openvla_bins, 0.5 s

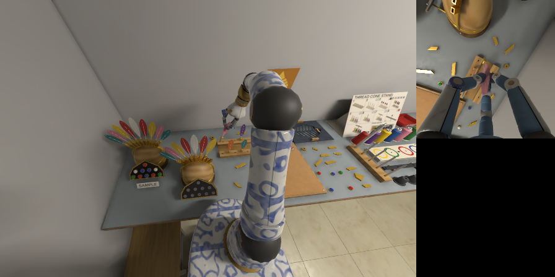R 105 -63 736, -29 65 70, -11 -75 65, 0, tips 0 -7 145, 5 4 146, -4 4 145. Base. Camera 1610, 0 -67 -74

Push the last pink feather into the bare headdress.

112 164 50 126 104 151 112 128 128 128 128 128 128 128 128 128 128 128 128
